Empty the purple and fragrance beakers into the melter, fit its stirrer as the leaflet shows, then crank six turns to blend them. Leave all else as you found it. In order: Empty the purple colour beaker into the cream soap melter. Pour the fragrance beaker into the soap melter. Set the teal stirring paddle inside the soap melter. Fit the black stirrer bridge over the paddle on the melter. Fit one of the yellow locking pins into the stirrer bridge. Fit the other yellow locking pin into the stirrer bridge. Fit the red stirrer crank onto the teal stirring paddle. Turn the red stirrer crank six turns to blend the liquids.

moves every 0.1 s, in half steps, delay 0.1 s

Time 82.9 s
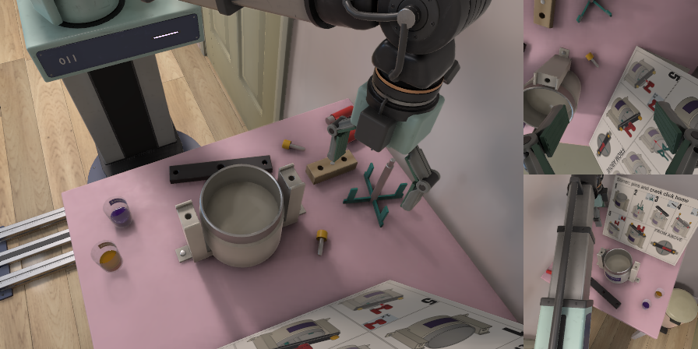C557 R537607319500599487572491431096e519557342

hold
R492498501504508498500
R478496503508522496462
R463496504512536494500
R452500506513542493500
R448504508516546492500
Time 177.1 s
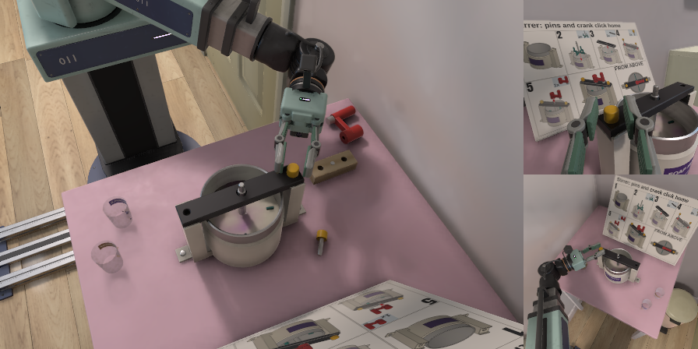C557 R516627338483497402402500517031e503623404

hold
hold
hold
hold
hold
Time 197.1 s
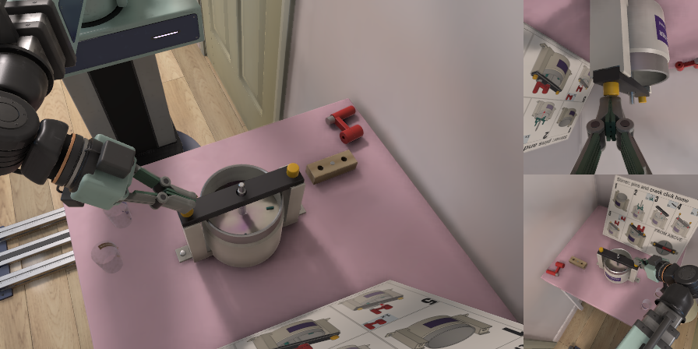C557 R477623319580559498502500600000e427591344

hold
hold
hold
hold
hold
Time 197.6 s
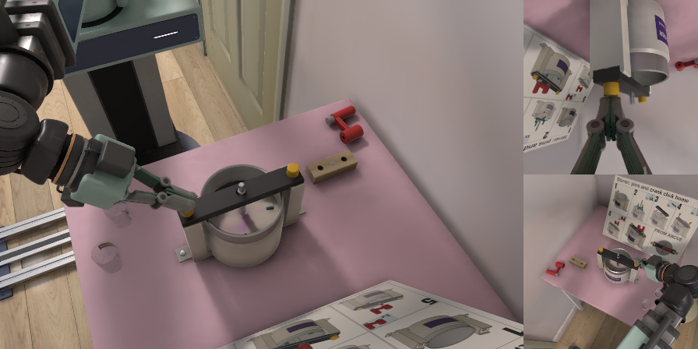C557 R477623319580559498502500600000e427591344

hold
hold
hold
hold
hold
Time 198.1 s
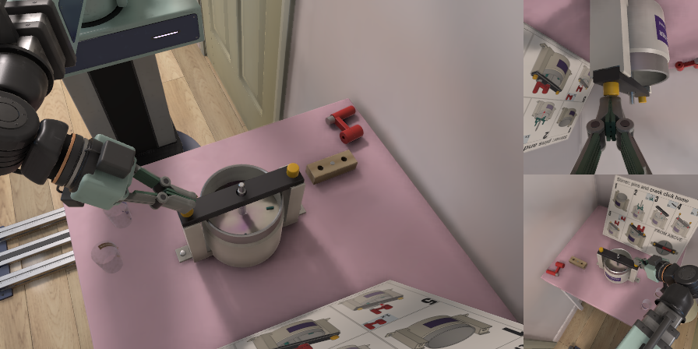C557 R477623319580559498502500600000e427591344

hold
R500500500
R500498500
R498496499500500500531
hold
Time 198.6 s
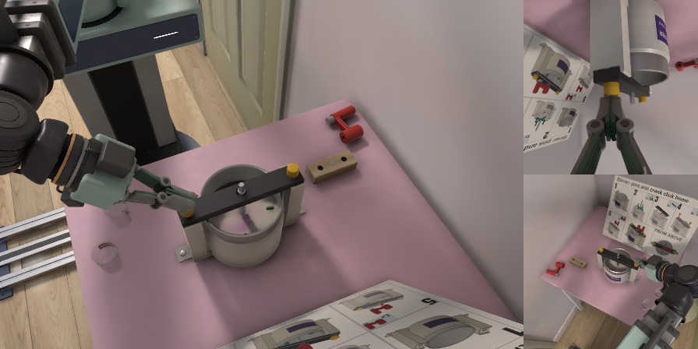C557 R477623319580560498502500600000e427591344

hold
hold
hold
hold
R500502500
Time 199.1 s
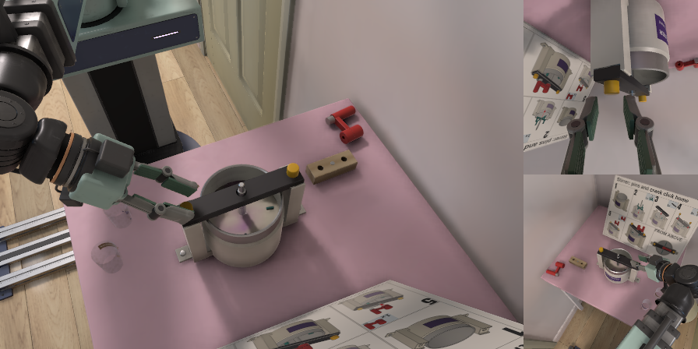C557 R477622319580559498502500600031e427591344

R500512500
R500522500
R500522500
R500516500
hold
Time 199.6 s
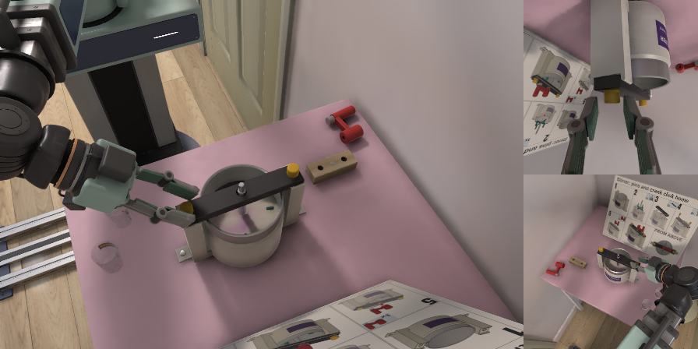C557 R477626319580559498502500600031e427593344

hold
hold
R500500500502500501469
hold
hold
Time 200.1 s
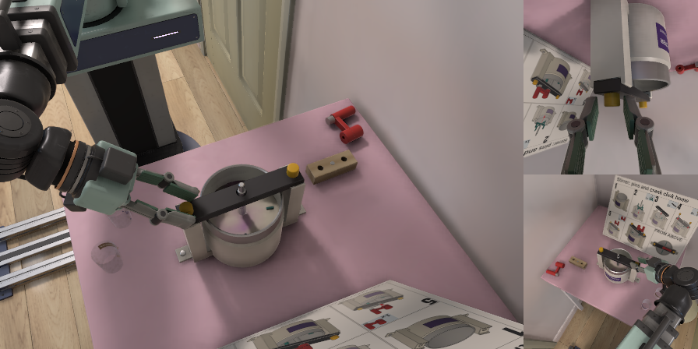C557 R477626319580560499502500600022e427594344

hold
hold
hold
hold
R500498497
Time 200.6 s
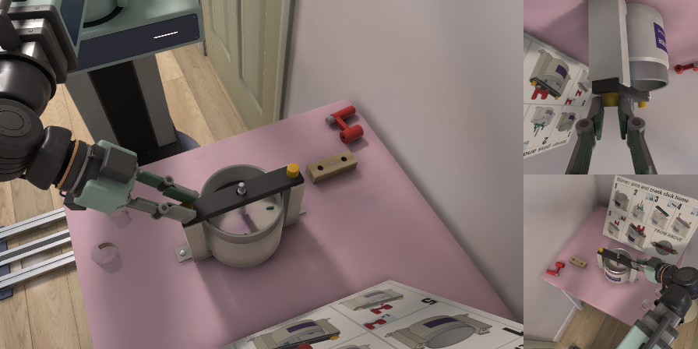C557 R477626319580560499501499600017e427594344

R500496497
hold
hold
hold
hold
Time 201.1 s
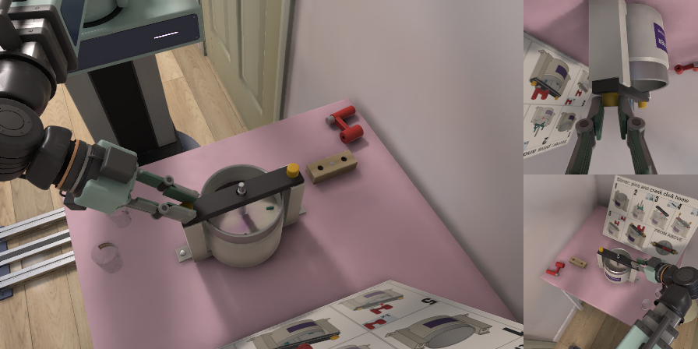C557 R477626319580560499501499600017e427593344

hold
hold
hold
R500496497498500499513
hold
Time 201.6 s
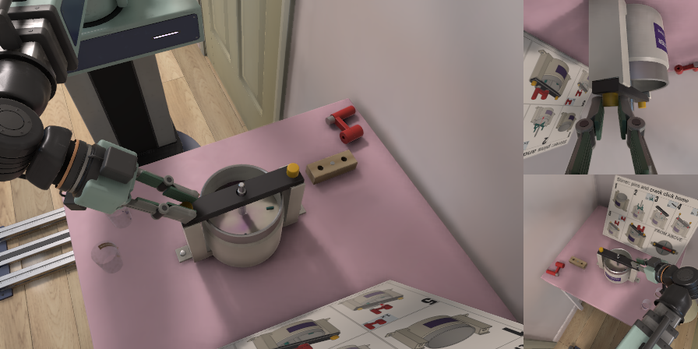C557 R477626319580560499501499600019e427593344

hold
hold
hold
hold
hold
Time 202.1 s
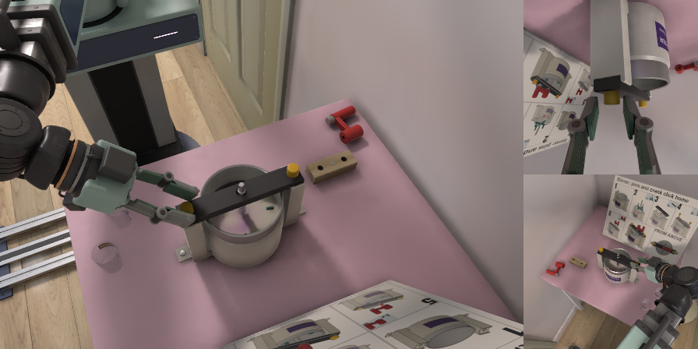C557 R477626319580560499501500600030e427593344

hold
hold
hold
hold
hold
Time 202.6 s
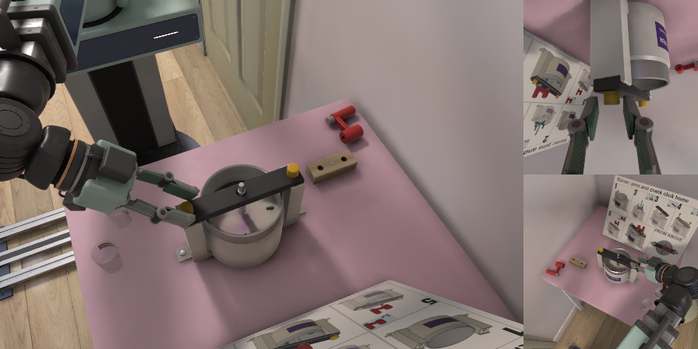C557 R477626319580560499501500600030e427593344

hold
hold
hold
hold
hold
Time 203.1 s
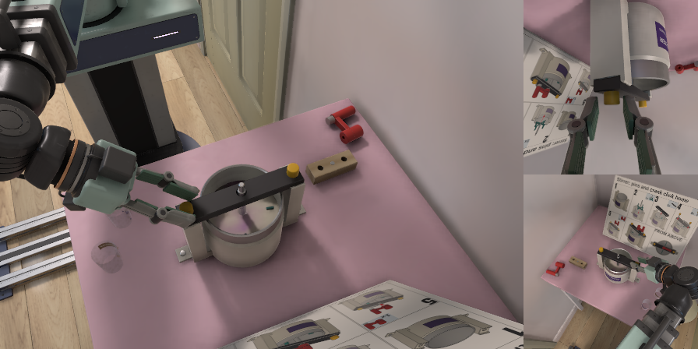C557 R477626319580560499501500600030e427593344

hold
hold
hold
hold
hold
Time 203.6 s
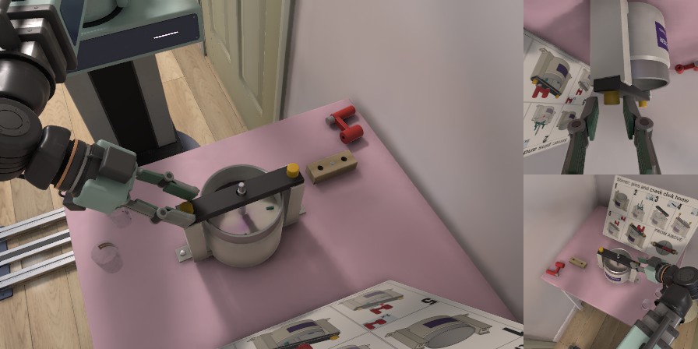C557 R477626319580560499501500600030e427593344

hold
hold
hold
hold
hold
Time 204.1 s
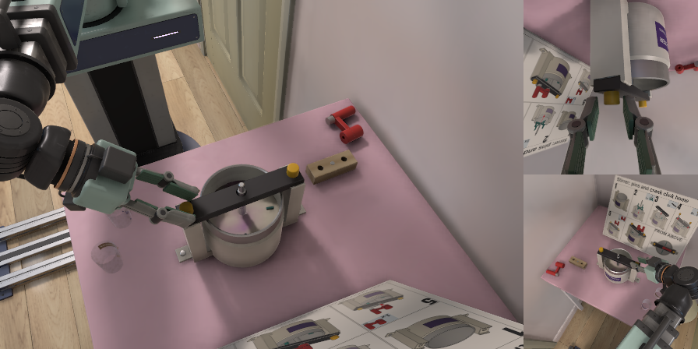C557 R477626319580560499501500600030e427593344

hold
hold
hold
hold
hold
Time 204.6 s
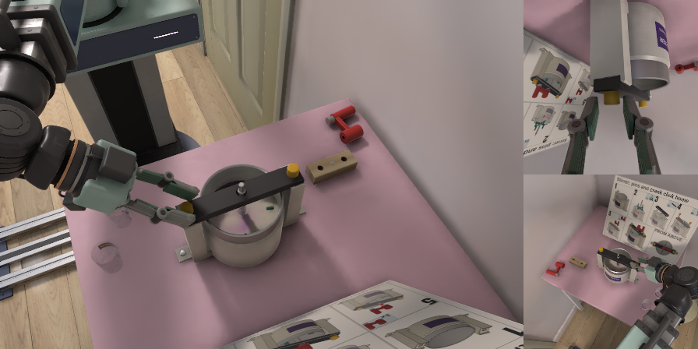C557 R477626319580560499501500600030e427593344

hold
hold
hold
hold
hold
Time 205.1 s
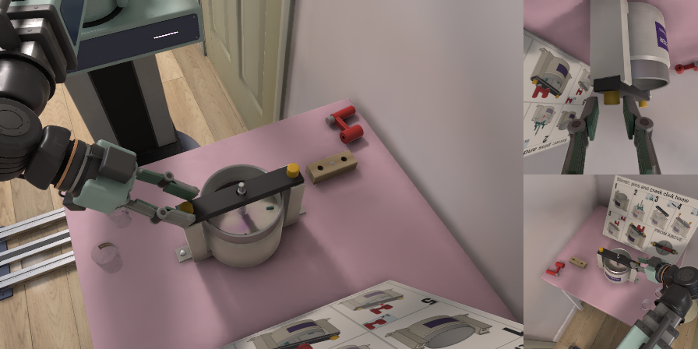C557 R477626319580560499501500600030e427593344

hold
hold
hold
hold
hold
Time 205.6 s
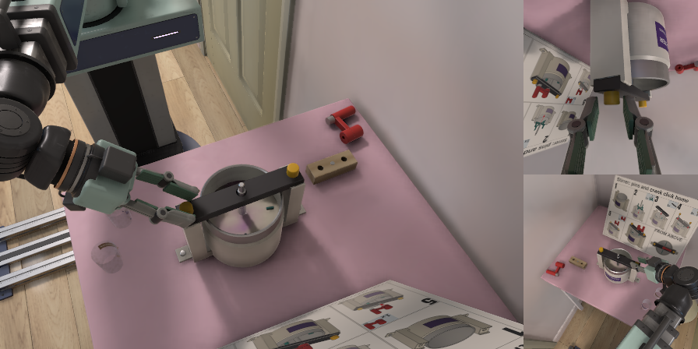C557 R477626319580560499501500600030e427593344

hold
hold
hold
hold
hold
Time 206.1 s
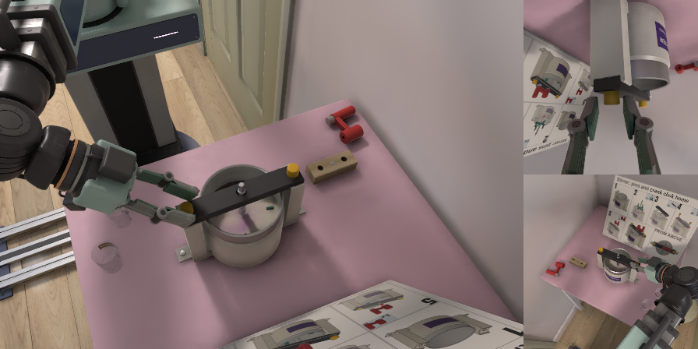C557 R477626319580560499501500600030e427593344

hold
hold
hold
hold
hold
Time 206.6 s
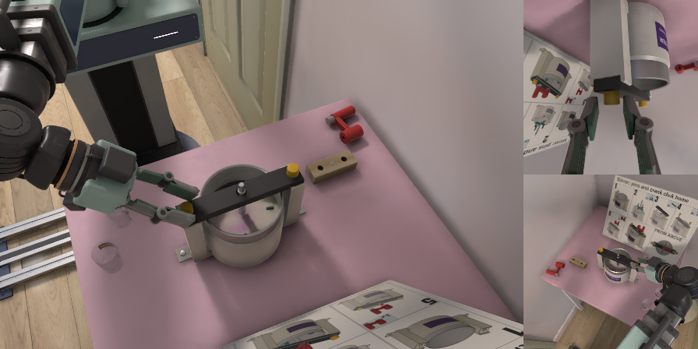C557 R477626319580560499501500600030e427593344

hold
hold
hold
hold
hold
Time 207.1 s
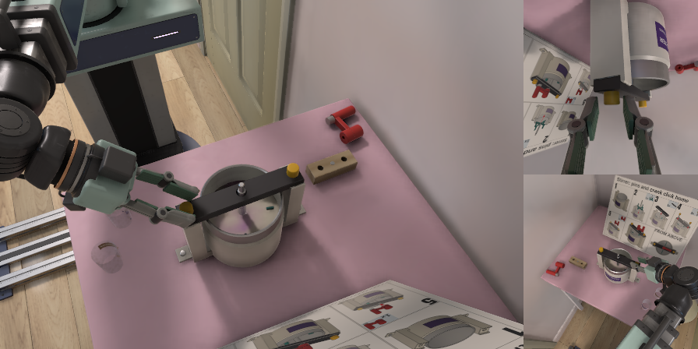C557 R477626319580560499501500600030e427593344

hold
hold
hold
hold
hold
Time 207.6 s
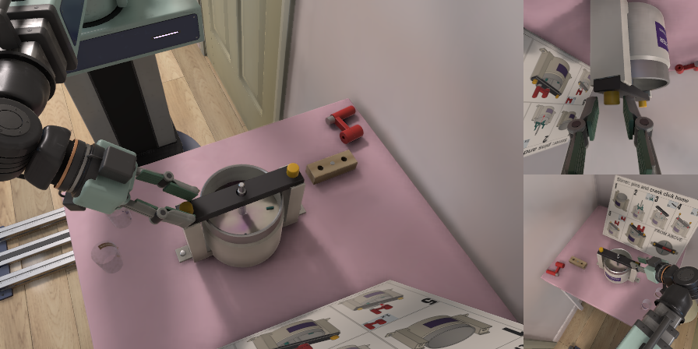C557 R477626319580560499501500600030e427593344

hold
hold
hold
hold
hold
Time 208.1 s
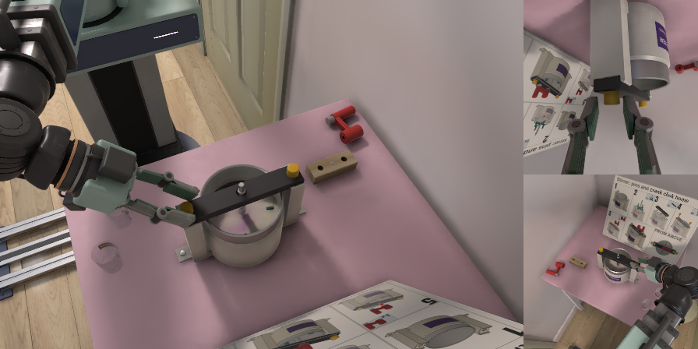C557 R477626319580560499501500600030e427593344

hold
hold
hold
hold
hold
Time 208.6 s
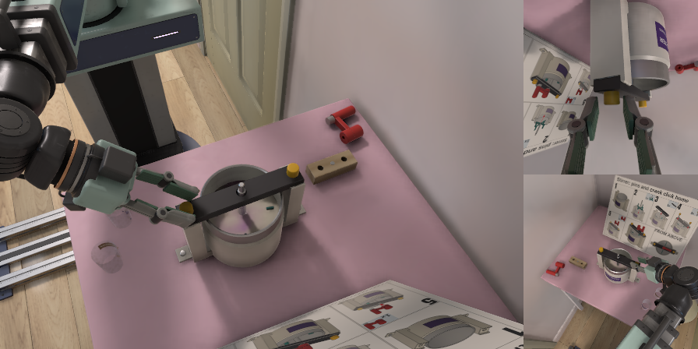C557 R477626319580560499501500600030e427593344

hold
hold
hold
hold
hold
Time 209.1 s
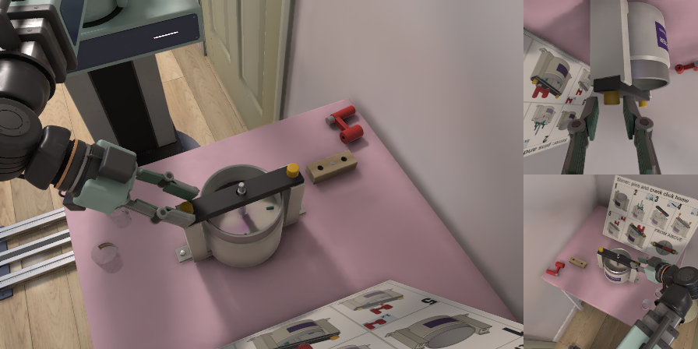C557 R477626319580560499501500600030e427593344

hold
hold
hold
hold
hold
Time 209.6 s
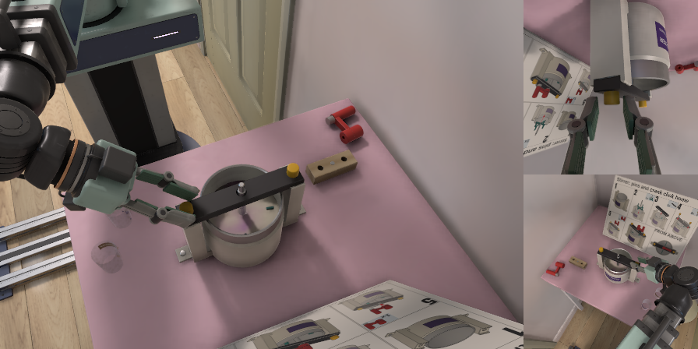C557 R477626319580560499501500600030e427593344

hold
hold
hold
hold
hold
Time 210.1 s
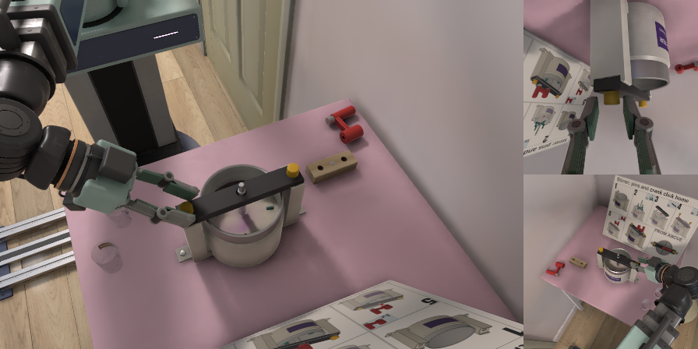C557 R477626319580560499501500600030e427593344

R486480499
R472460501497498500500
R473442502486490504500
R482438504477482507500
R495438506467474510500
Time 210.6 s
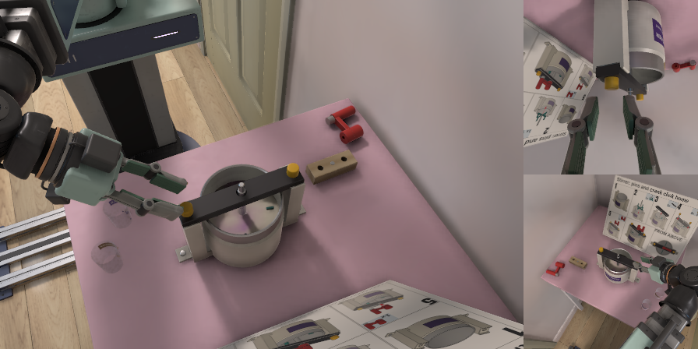C557 R473616319579562499495508600030e425586344

R501440508464470510500
R506442515464468510500
R512446520464468510500
R520450526465466508500
R526456531465466508500
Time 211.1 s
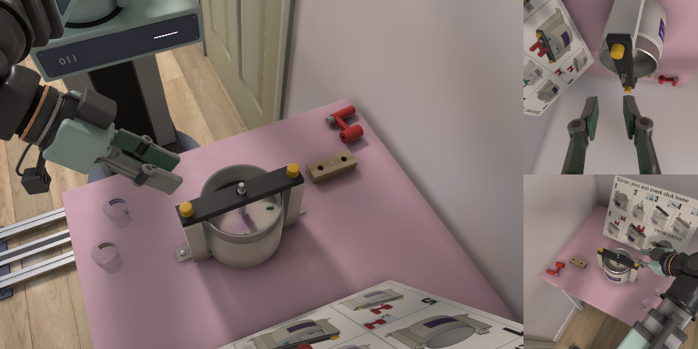C557 R474606322574567499474530592030e428574346

R531464535467466510500
R535472540467466510500
R538482542467464510500
R539490544468464508500
R541496545468464508500
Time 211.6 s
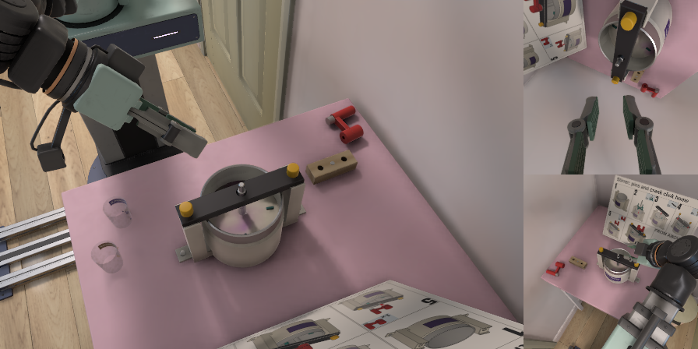C557 R482600330569572501450548572030e436567353

R543500546468464508500
R543504546468464508500
R542508543470462509500
R542510543470462509500
R542512543471462508500
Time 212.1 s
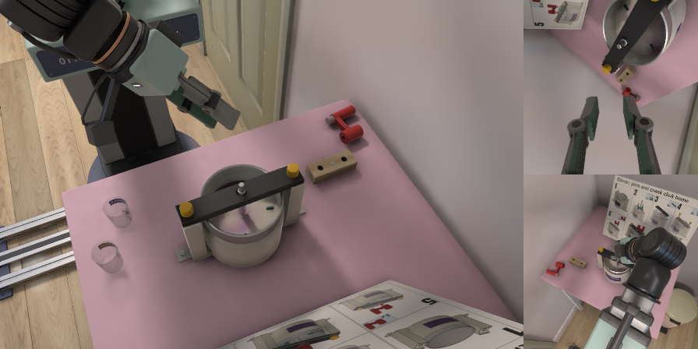C557 R491601340564577502430557544030e445566360

R542516543471462508500
R542518543473460509500
R542520541473460509500
R543520539475460509500
R543520539475458509500
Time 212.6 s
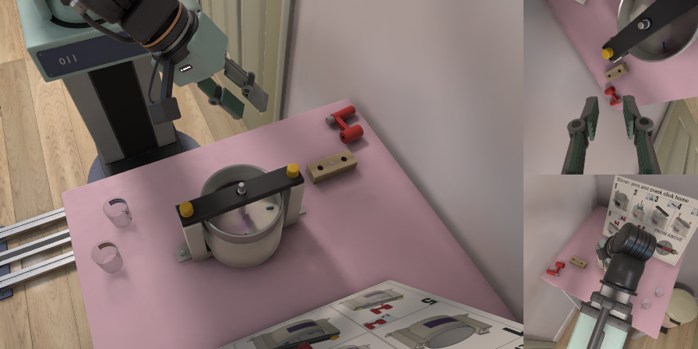C557 R500605348558581503419557510030e455567367

R543522539475458509500
R537520534477464507500
R523512523486476504500
hold
hold
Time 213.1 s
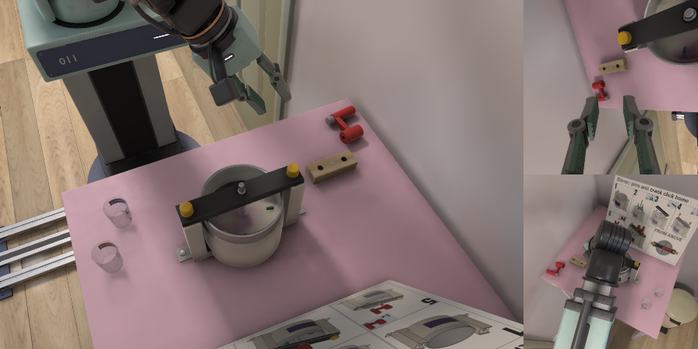C557 R506608354553585504417553484030e462568371

hold
hold
hold
hold
hold
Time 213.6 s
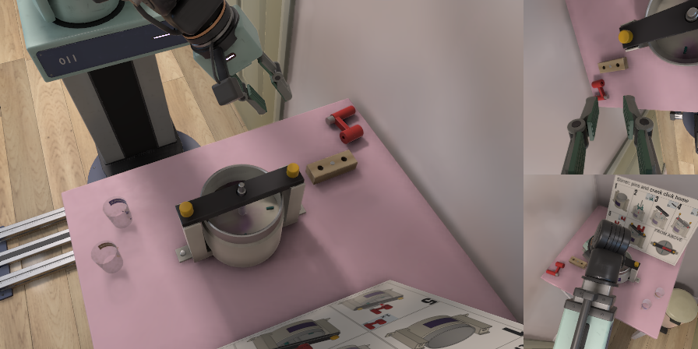C557 R506608355553585505417553484030e462568371

hold
hold
hold
hold
hold
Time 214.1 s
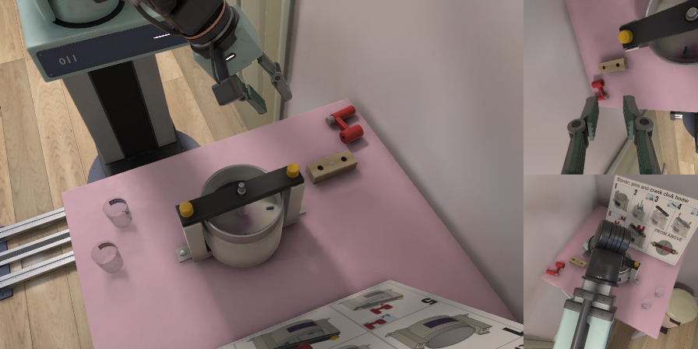C557 R506608355553585505417553484030e462568371

hold
hold
hold
hold
hold
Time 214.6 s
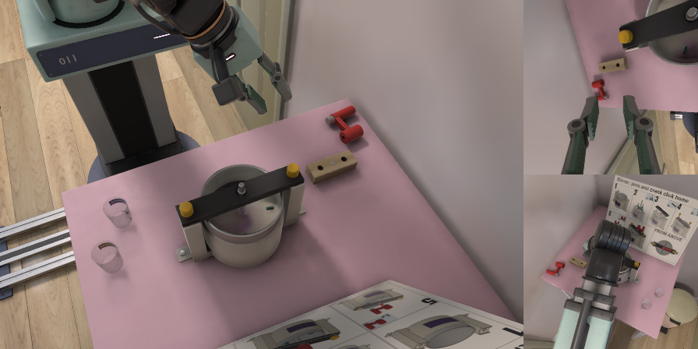C557 R506608355553585505417553484030e462568371

R504514498500500500504
R504518498
hold
hold
hold
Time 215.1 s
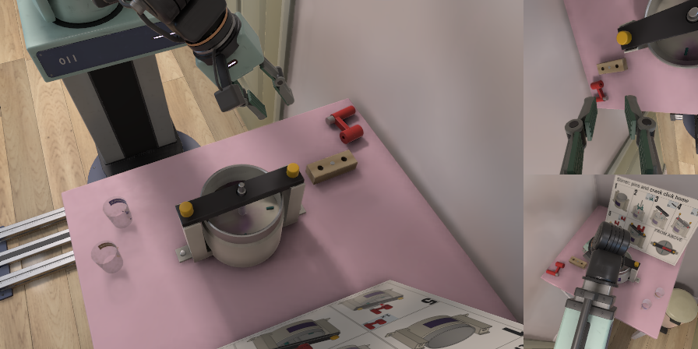C557 R507610354553585505417553484034e463570371

hold
hold
hold
hold
hold
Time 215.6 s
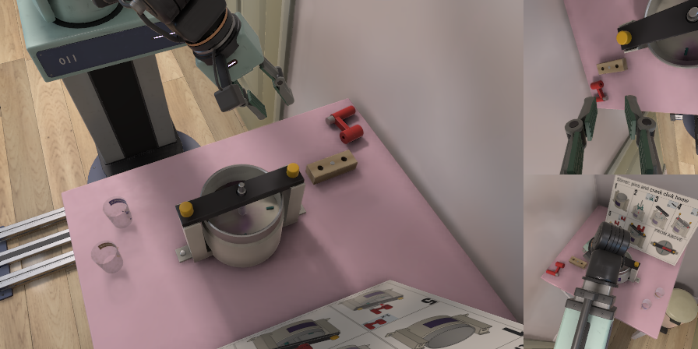C557 R507610354553585505417553484034e463570371

hold
hold
hold
hold
hold
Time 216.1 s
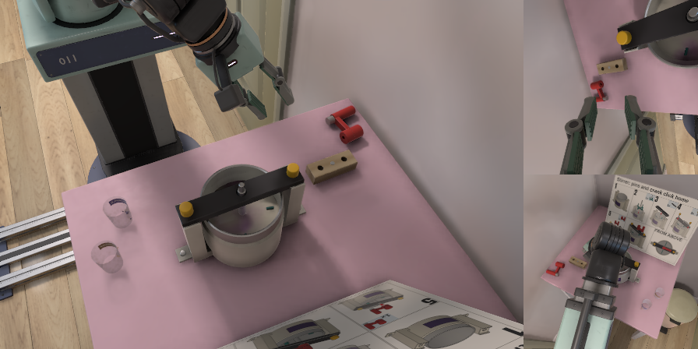C557 R507610354553585505417553484034e463570371

hold
hold
hold
hold
hold
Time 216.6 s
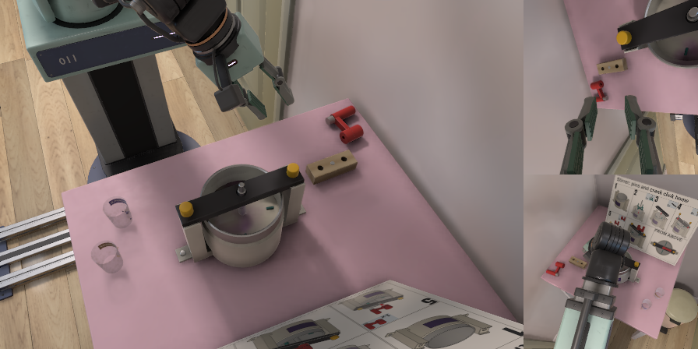C557 R507610354553585505417553484034e463570371

hold
hold
hold
hold
hold
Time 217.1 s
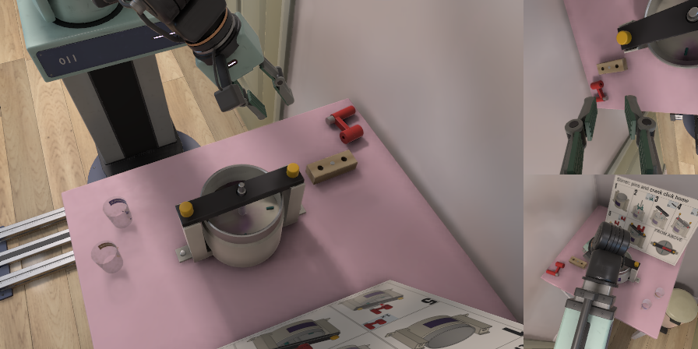C557 R507610354553585505417553484034e463570371

hold
hold
hold
hold
hold
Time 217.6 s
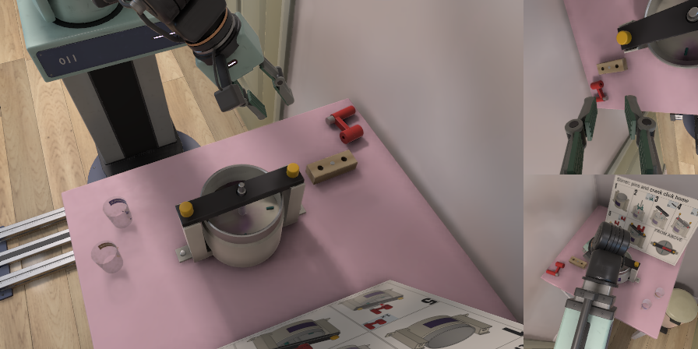C557 R507610354553585505417553484034e463570371

hold
hold
hold
hold
hold
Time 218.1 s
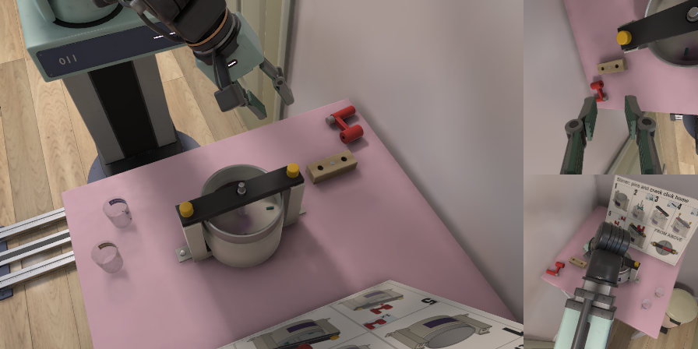C557 R507610354553585505417553484034e463570371

hold
hold
hold
hold
hold
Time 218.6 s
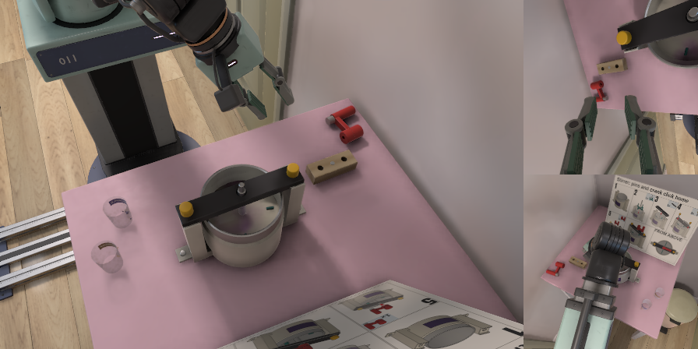C557 R507610354553585505417553484034e463570371

hold
hold
hold
hold
hold
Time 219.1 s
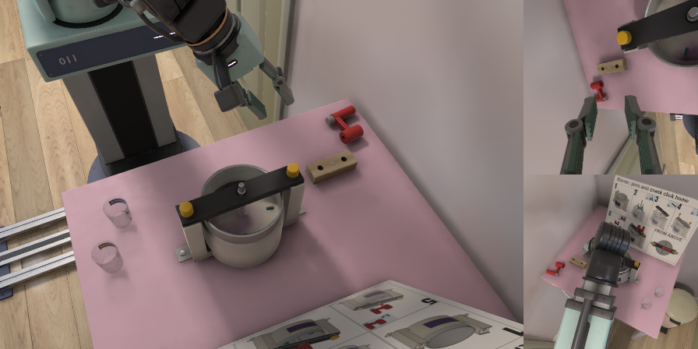C557 R507610354553585505417553484034e463570371

hold
hold
hold
hold
hold
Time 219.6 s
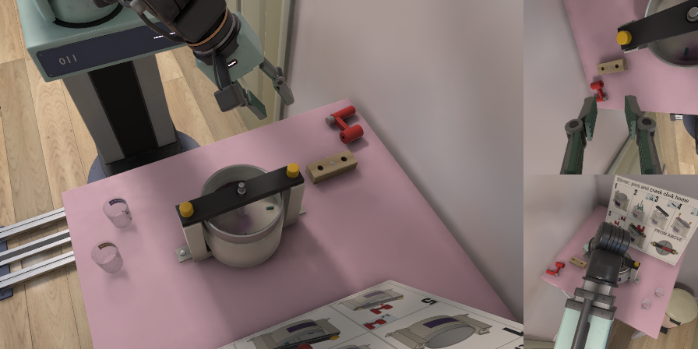C557 R507610354553585505417553484034e463570371

hold
hold
hold
hold
hold
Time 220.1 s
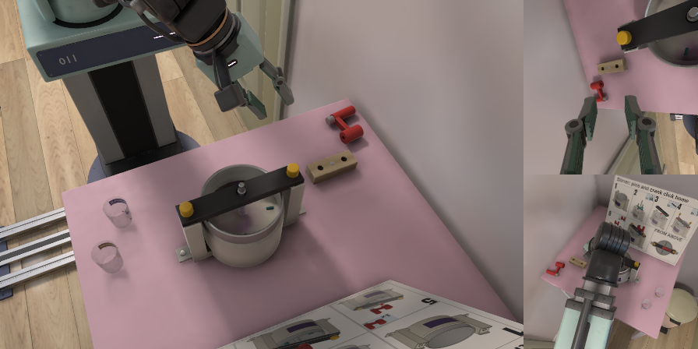C557 R507610354553585505417553484034e463570371

hold
hold
hold
hold
hold
